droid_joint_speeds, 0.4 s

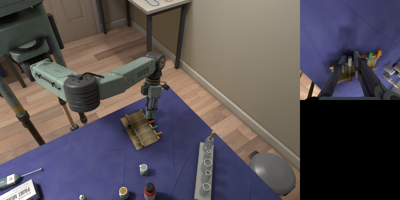R joints 6 105 -102 108 -88 98 32, 612 255 29, 21 -37 -90, 88 -32 34, 20. Torso joints 585. Base. Camera 1027 -198 802, -45 50 -74, 74 68 0

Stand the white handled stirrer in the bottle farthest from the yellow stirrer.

[0.00, 0.00, 0.00, 0.00, -0.01, 0.00, -0.02, 1.00, 0.000, 0.000, 0.000, 0.000]
